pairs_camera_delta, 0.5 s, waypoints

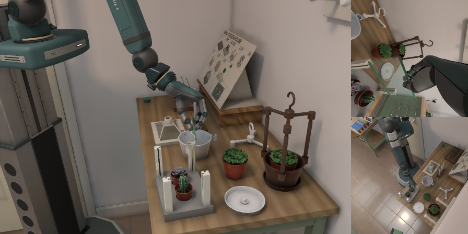R 52 26 896, 13 99 -8, 99 -13 4, 0, tips 15 40 124, 24 53 125, 6 53 125. Base. Camera 652, -5 -90 -43

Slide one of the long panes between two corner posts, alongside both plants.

position x=+12 y=+10 z=-2 rotation rx=-11.9 ry=-6.2 rz=-4.3 thumb thumb_x=+1 thumb_y=+10 thumb_z=-4 index index_x=-1 index_y=-5 index_z=-2 middle middle_x=+0 middle_y=-5 middle_z=-3 | base forward=+0 left=+0 turn_left=+0.0
